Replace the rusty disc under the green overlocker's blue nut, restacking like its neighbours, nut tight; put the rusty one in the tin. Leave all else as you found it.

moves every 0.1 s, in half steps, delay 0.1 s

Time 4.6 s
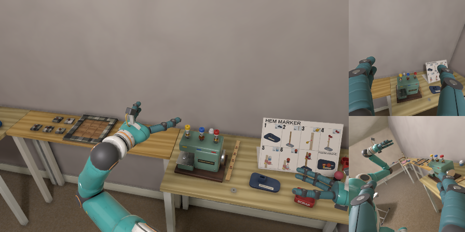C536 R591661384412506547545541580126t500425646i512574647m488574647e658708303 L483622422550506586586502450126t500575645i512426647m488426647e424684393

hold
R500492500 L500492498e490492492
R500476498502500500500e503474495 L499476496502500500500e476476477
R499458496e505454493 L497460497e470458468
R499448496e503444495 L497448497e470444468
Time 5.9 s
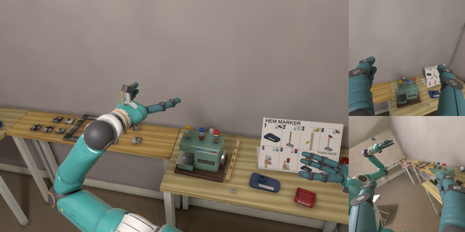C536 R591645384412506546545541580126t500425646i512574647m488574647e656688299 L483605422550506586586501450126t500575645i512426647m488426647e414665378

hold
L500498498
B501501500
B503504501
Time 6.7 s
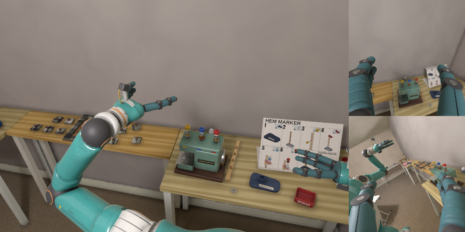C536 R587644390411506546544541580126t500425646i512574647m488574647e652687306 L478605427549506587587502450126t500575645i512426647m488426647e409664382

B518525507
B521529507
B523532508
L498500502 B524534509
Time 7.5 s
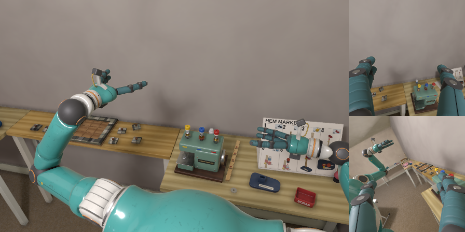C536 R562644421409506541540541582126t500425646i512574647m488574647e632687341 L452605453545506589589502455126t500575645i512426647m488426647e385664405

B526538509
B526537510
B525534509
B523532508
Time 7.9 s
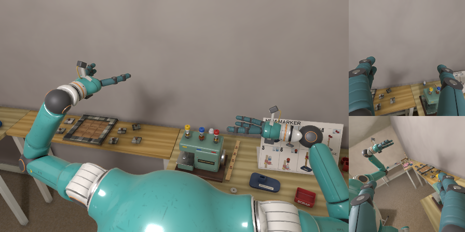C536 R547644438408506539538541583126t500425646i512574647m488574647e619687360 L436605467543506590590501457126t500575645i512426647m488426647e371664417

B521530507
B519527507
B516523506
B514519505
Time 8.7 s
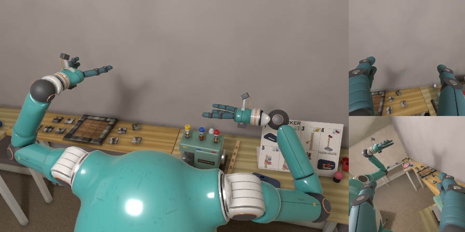C536 R531644455407506536535541584126t500425646i512574647m488574647e606687379 L420605481540506591592501460126t500575645i512426647m488426647e356664429

hold
hold
hold
hold
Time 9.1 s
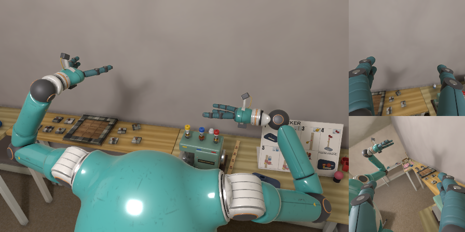C536 R532644455407506536535541584126t500425646i512574647m488574647e606687379 L420604481540506591592502460126t500575645i512426647m488426647e356664429

hold
hold
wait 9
R500502502500500498500t500507500i500493500m500493500
R499504504499502494500t500512500i500488500m500488500
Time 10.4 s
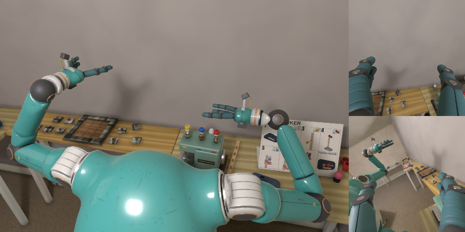C536 R532644456407507536536540584124t500429646i512570647m488570647e606687379 L420604481540506591592502460126t500575645i512426647m488426647e356664429

R498506509496502491500t500511500i500489500m500489500
R496508511495504487500t500509499i500490499m500490499
R497512515494506481500t500507500i500489500m500489500
R496514517491506477500t500506500i500489500m500489500
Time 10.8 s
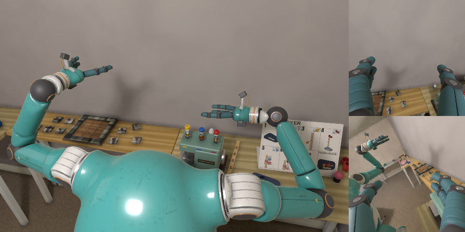C536 R531646458409517538542540582101t500440646i512557647m488557647e609682381 L420604481540506591592502460126t500575645i512426647m488426647e356664429

R495516522490506472500t500506500i500488500m500488500
R495518526489508470500t500507500i500489498m500489498
R494520528489510468500t500507499i500489493m500489493
R494522528488510466500t500508500i500488488m500488488
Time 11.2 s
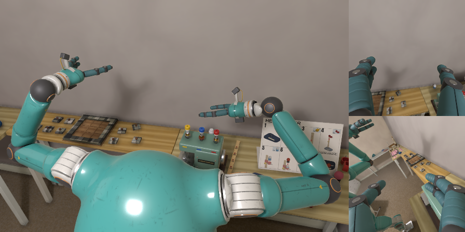C536 R530651464419543541557535575075t500449645i512541643m488541643e612669387 L420604481540506591592502460126t500575645i512426647m488426647e356664429

R492522528488510464500t500508498i500488486m500488486
R492522530485510462500t500509495i500490490m500490490
R493522532485510460500t500509492i500496495m500496495
R491524533487510460500t500510488i500498498m500498498
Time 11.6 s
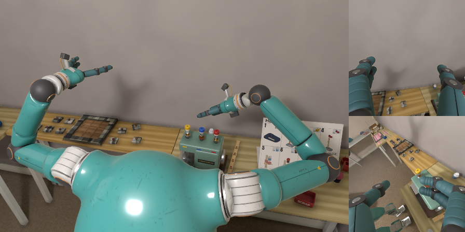C536 R529656470435564541569526568055t500459641i512530631m488530631e611656398 L420604481540506592592502460126t500575645i512426647m488426647e356664429

R490524531487512462500t500511489
R490524531487512462500t500510498i500495498m500495498
R490522531488510464500t500496504i500499500m500499500
R490522529486508464500t500498501
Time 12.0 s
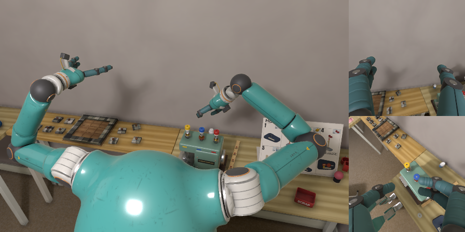C536 R528662477459583538579511560042t500469635i512527630m488527630e603647412 L420604481540506592592502460126t500575645i512426647m488426647e356664429

R492522526486508466500t500500495
R491522525489508470500t500504494
R493518522492508471500t500505497i500497499m500497499
R494516520492508475500t500510497i500491497m500491497
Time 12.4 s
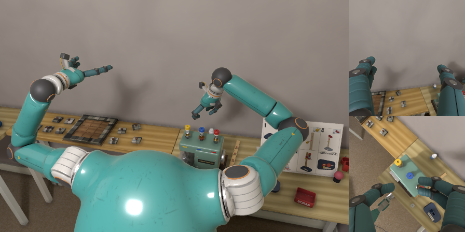C536 R526667482482593532584497555042t500469630i512528630m488528630e593642423 L420604481540506592592502460126t500575645i512426647m488426647e356664429

R494514518493506479500t500503499i500499500m500499500
R495512515494504483500t500498499i500503501m500503501
R496508511495502489500i500506502m500506502
R497504505498502492500
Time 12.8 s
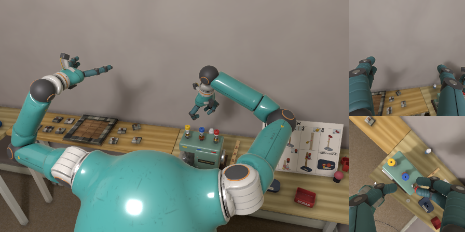C536 R526670485496596527585489552040t500470629i512528630m488528630e586639429 L420604481540506591592502460126t500575645i512426647m488426647e356664429

R500502502
hold
hold
hold
R500506500497512503500t500505501i500496500m500496500
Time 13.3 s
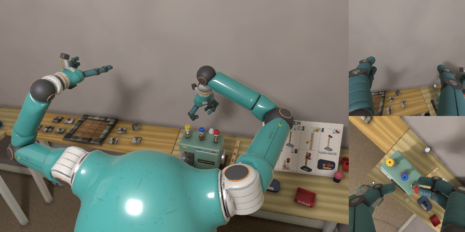C536 R526670486497596528585488552042t500470629i512529631m488529631e585639429 L420604481540506591592502460126t500575645i512426647m488426647e356664429

R500512502491526506500t500504499i500498499m500498499
R500520502487532507500t500510497i500493497m500493497
R500526502483532506500t500501499i500498499m500498499
R500530502480532504500t500506498i500493498m500493498e484492510
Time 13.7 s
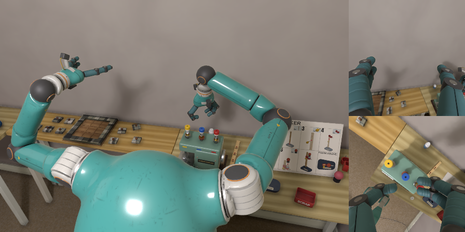C536 R526673486498598521593495536031t500476628i512525629m488525629e583641431 L420604481540506591592502460126t500575645i512426647m488426647e356664429

R499532504478532503500t500498502i500500502m500500502e482484510
R501530504480532500500t500502500i500497500m500497500
R500530502482532500500t500497502i500502502m500502502
R500522500487532499500m500502501e486498509
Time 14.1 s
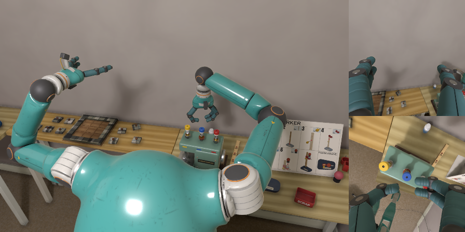C536 R526680486499600506599500513028t500477628i512522630m488522630e578640433 L420605481540506591592502460126t500575645i512426647m488426647e356664429

R500514500491530498500i500502501e493484504
R500506500496518499500e496486501
hold
hold
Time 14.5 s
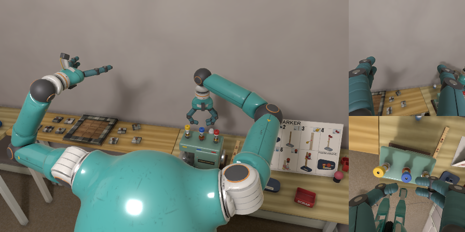C536 R526682486500600500600500495032t500475629i512524631m488524631e577638434 L420604481540506591592502460126t500575645i512426647m488426647e356664429

R500500500500500500500
R500502500500504500500t500501500
R498518500500520500500t500504499i500498499m500498499
R498538500500536500500t500502500i500498500m500498500
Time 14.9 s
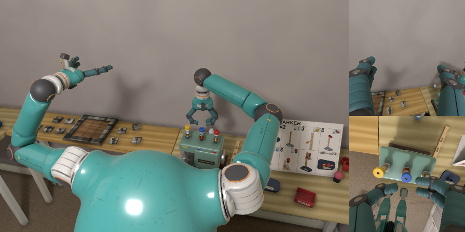C536 R526684486500600500599500489031t500476629i512524631m488524631e577639434 L420604481540506591592502460126t500575645i512426647m488426647e356664429

R500544500500544500500t500503499i500498499m500498499
R500536500502544500500t500502500i500497500m500497500
R500522500502530500500t500503500i500495500m500495500
R500508500500514500500t500503501
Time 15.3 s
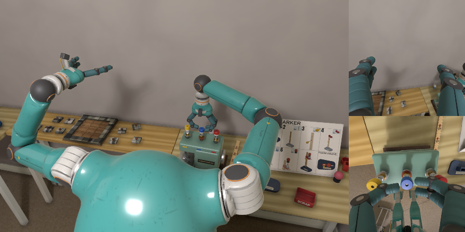C536 R526691486500600500592500461025t500479629i512520630m488521630e578643433 L420604481540506591592502460126t500575645i512426647m488426647e356664429

Rt500503501i500496501m500496501
Rt500498500i500495500m500496500
Ri500500501m500495500
Ri500501500m500495500
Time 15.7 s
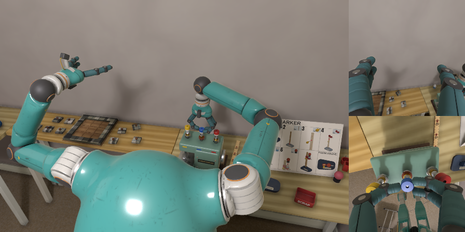C536 R526692486500600500591500459020t500479629i512517631m488516630e578643433 L420604481540506591592502460126t500575645i512426647m488426647e356664429

R500500500500492500500m500495500
R500500500500456500500t500504499i500497498m500498499
R500500502500418500500t500512495i500490495m500492495
R500500502500400500500t500518490i500484492m500487492e502492500
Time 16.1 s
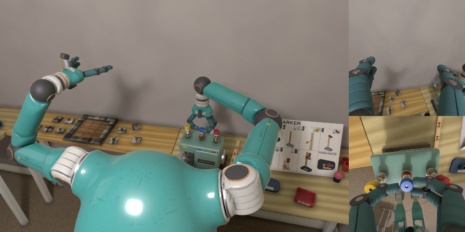C536 R526692486500600500598500480019t500480629i512517630m488513631e578643433 L420604481540506591592502460126t500575645i512426647m488426647e356664429

R498498502500394502500t500518489i500483491m500486491
R498498502498392502500t500519489i500482491m500485491
R498498502498394502500
R498498500500394500500
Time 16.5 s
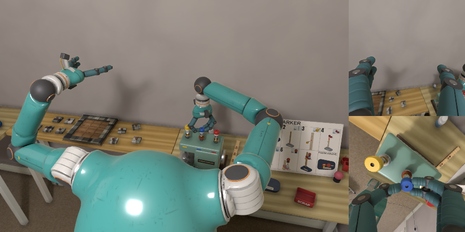C536 R526692486500600500579500562016t500482629i512517631m488513631e578643433 L420604481540506591592502460126t500575645i512426647m488426647e356664429

R498500500500394500500m500484490
R496500501498392500500e500494500
R496500501498392502500
R496500499498394502500
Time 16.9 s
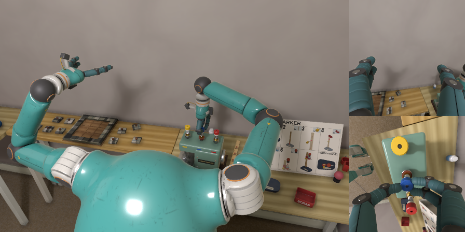C536 R527691486500600501522499598016t500482629i512517631m488513631e579642433 L420605481540506591592502460126t500575645i512426647m488426647e356664429

R498500498498394500500
R497500497498394500500
R497500497498392500500e498494500
R497500497498392498500
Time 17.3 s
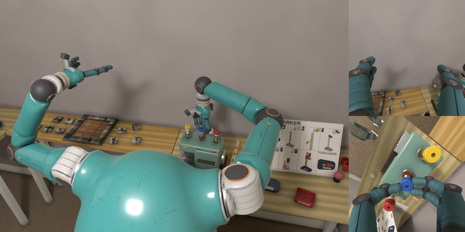C536 R527691487499600501447499585016t500482629i512517631m488513631e579642433 L420605481540506591592502460126t500575645i512426647m488426647e356664429

R497500495498394498500
R499500494498394500500
R499500494498392500500
R501500494498394498500
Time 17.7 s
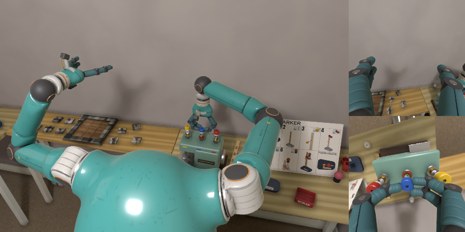C536 R526691487499600501403499523016t500482629i512517631m488513631e578642433 L420605481540506591592502460126t500575645i512426647m488426647e356664429

R501500494498394498500e500494500
R501500494498394498500
R503500495500394498500
R503500495500394498500
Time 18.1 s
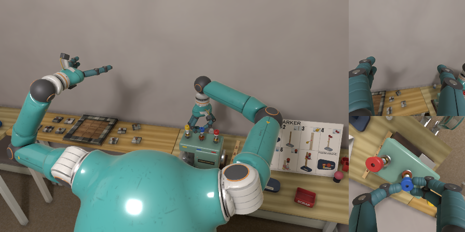C536 R526691487499600500415500448016t500482629i512517631m488513631e578642434 L420605481540506591592501460126t500575645i512426647m488426647e356664429

R505500495500394500500
R505500497498394500500
R505500497498394498500e502492500
R506500499500394498500
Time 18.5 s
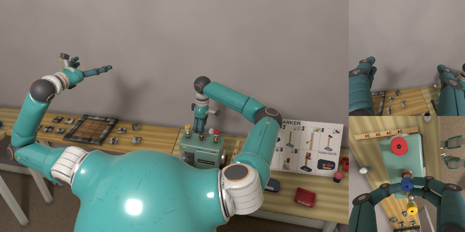C536 R525691487499600500476500403016t500482629i512517631m488513631e578641434 L420605481540506591592502460126t500575645i512426647m488426647e356664429

R506500499500394500500t500514492i500485493m500488493
R506500499500394500500t500505498i500495498m500496498
R506500501500402500500t500499500i500501500m500501500
R504500501500436500500t500498500i500502500m500502500e503488497
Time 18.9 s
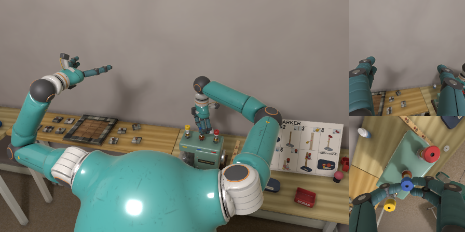C536 R526691486500600500558500419017t500482630i512517631m488513631e578641434 L420604481540506591592502460126t500575645i512426647m488426647e356664429

R504500501500472500500t500496500i500504500m500504500
Rt500496500i500505500m500505500e503488497
Rt500495500m500509500
Rt500497500i500502500m500506500
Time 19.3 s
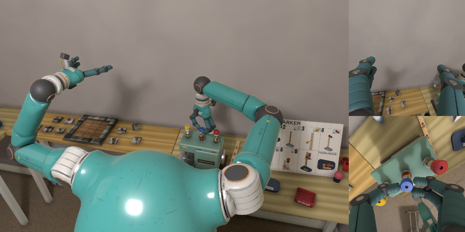C536 R526691486500600500568500427025t500478630i512521631m488517631e578639433 L420605481540506591592502460126t500575645i512426647m488426647e356664429

Rt500499500i500500499
R500500500500502500500t500501500m500501499
R500500502500518500500
R500500502500540500500
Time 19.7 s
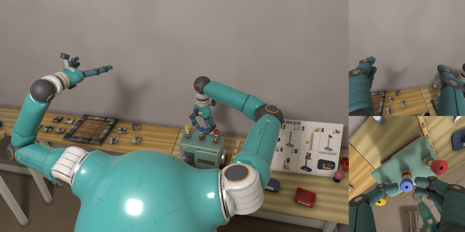C536 R526691486500600500566500425029t500476629i512522630m488522631e578639433 L420604481540506591592502460126t500575645i512426647m488426647e356664429

R500502500500570500500
R500502500502594500500e502496500
R502500500502606500500
R502498500502610500500
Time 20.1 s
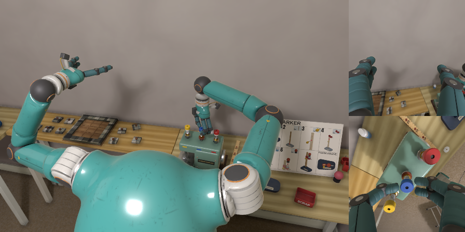C536 R526691487500600500516501401028t500477629i512522630m488522630e578639433 L420605481540506591592502460126t500575645i512426647m488426647e356664429

R500500500500610500500
R500500500500610500500e498496500
R500500500500610498500
R502500500500610498500
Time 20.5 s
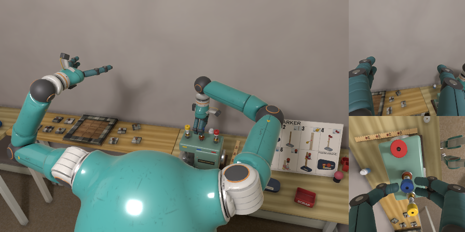C536 R526691486500600500439500421028t500477629i512522630m488522630e578638433 L420604481540506591592502460126t500575645i512426647m488426647e356664429

R500502498500610500500
R502500500502608500500e503496497
R502500500502608500500
R500498500502610500500
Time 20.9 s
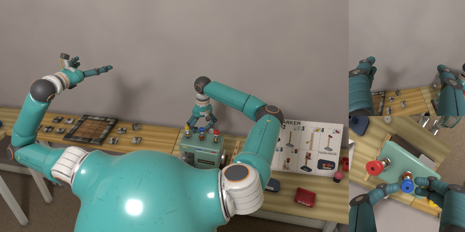C536 R527691486500600500401500489028t500477629i512522630m488522630e579638433 L420604481540506591592502460126t500575645i512426647m488426647e356664429

R498500498500610500500
R498500498500610500500e500494500
R500500500500610500500
R500500500502610498500
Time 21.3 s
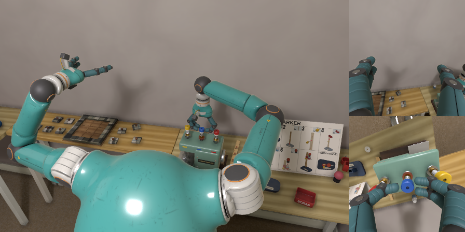C536 R526691486500600500431500572028t500477629i512522630m488522630e579638433 L420605481540506591592502460126t500575645i512426647m488426647e356664429

R500502498502610498500
R498500498502608500500e502496500
R500500500500610500500
R500500500500610500500
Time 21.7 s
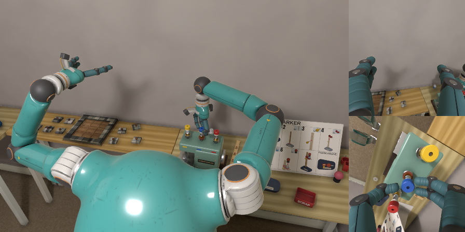C536 R526691486500600500495500600028t500477629i512522630m488522630e578638433 L420605481540506591592502460126t500575645i512426647m488426647e356664429

R498500500502610500500e500496500
R498500500502608500500
R500498500502608500500
R500500500500610500500
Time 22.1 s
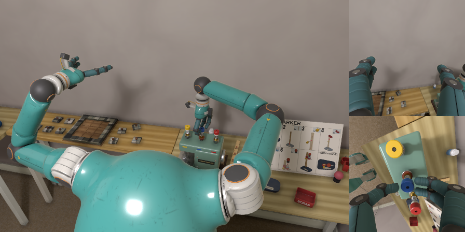C536 R526691486500600500569500573028t500477629i512522630m488522630e578638433 L420604481540506591592502460126t500575645i512426647m488426647e356664429

R500500502500610500500e498494500
R498500502500610500500t500504500i500496500m500496500
R500498502502610498500t500505500i500495500m500495500
R500502500502602498500
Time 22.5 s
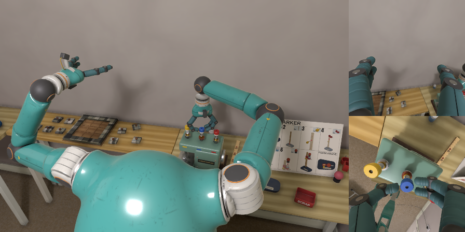C536 R526691486499600500600501500025t500478629i512520630m488521630e578637433 L420604481540506591592502460126t500575645i512426647m488426647e356664429

R500500500502564500500t500501500i500495500m500495500
R500500500500524500500t500498500i500495500m500495500
Ri500501500m500495500
R500500500t500500499i500499500m500501500
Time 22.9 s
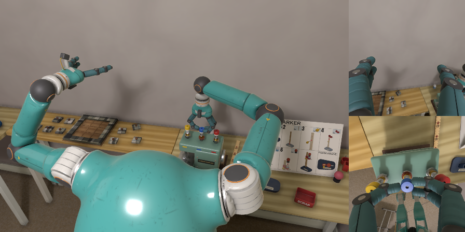C536 R526691486500600500592500461019t500479630i512516631m488516631e578637433 L420604481540506591592502460126t500575645i512426647m488426647e356664429

R500500500500492500500t500508496i500494497m500495497
R500500500500454500500t500513493i500490495m500492495e500494500
R500500500498412502500t500509496i500493497m500493497
R500500500498392502500t500509496i500491496m500492497
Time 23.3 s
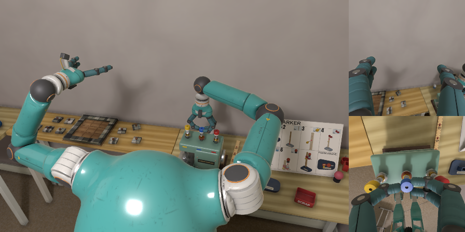C536 R526691486500600500599500484017t500481628i512515630m488515630e578637433 L420604481540506591592502460126t500575645i512426647m488426647e356664429

R500500498500388500500
R500500498500386500500t500510496m500492496e500498500
R500500498498388500500t500510495i500490495m500491496
R500500498498388500500i500489495
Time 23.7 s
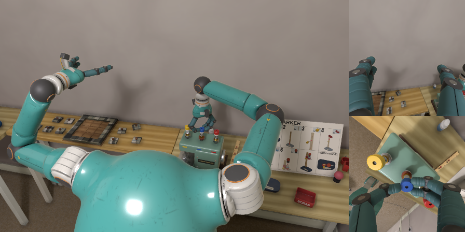C536 R526691486500600500572500569017t500482629i512516631m488515631e578637433 L420604481540506591592502460126t500575645i512426647m488426647e356664429

R500500498498388502500
R500500498498388502500
R500500498498386500500e500498500
R500502498498386500500
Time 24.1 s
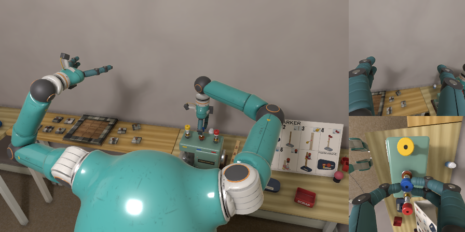C536 R526691486500600501508499600017t500482629i512516631m488515631e578638433 L420605481540506591592502460126t500575645i512426647m488426647e356664429

R502502498498388500500
R502502498498388500500
R502502498498388500500e500498500
R502502498498386500500
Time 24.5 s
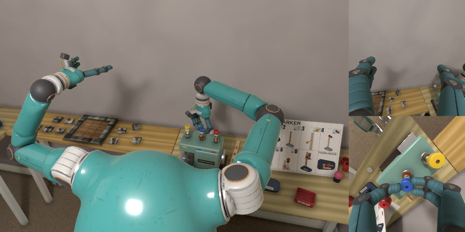C536 R526691487500600501431499573017t500482629i512516631m488515631e578638433 L420605481540506591592502460126t500575645i512426647m488426647e356664429

R502502498498386500500
R502502498498388498500
R502502498500388498500
R503502497500388500500e502496500
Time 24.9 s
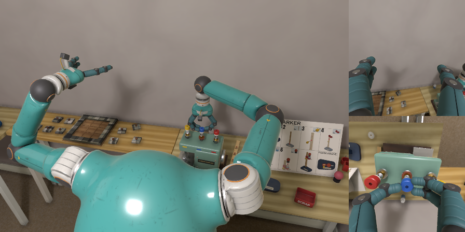C536 R526691487500600500400500498017t500482629i512516631m488515631e578639433 L420605481540506591592502460126t500575645i512426647m488426647e356664429

R503502497498388500500
R503502497498388498500
R504502499498388498500
R502502500500388500500t500509496i500490494m500491495
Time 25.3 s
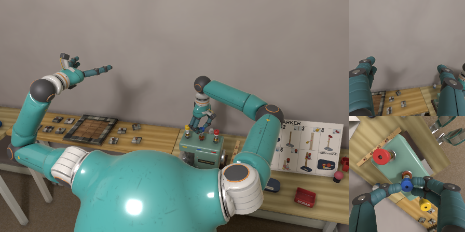C536 R526691487500600500434500425017t500482629i512516631m488515631e578639433 L420605481540506591592502460126t500575645i512426647m488426647e356664429

R502502500500388500500e502498500
R502502500500388500500
R502500500498388500500t500507497i500492496m500494497
R502500500498388500500t500502499i500497499m500498499
